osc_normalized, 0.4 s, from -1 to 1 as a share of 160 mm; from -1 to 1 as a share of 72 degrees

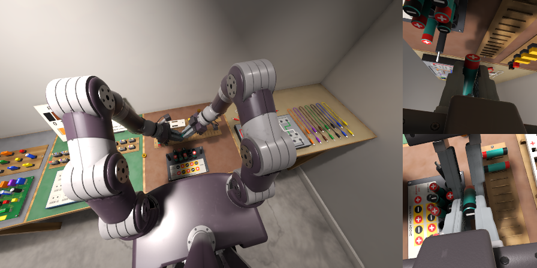R 382 -15 150, -2 71 -71, 100 1 -1, 17. L 382 16 131, 1 -71 -71, 100 2 0, 19. Base. Camera 9 -15 742, 51 -11 -85, -22 -98 0

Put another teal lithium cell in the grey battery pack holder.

[0.000, -0.005, 0.001, -0.007, 0.003, -0.001, 0.72, 0.005, 0.046, 0.040, 0.000, 0.000, 0.000, 0.36, 0.000, 0.000, 0.000]
